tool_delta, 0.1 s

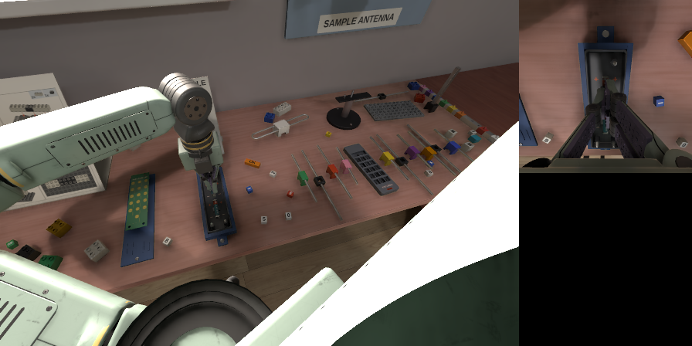R -125 457 335, 0 100 1, 96 -1 27, 0. Base. Camera 496, 0 78 63, 100 0 0

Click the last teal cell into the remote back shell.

R500500508500500500500 B500500500
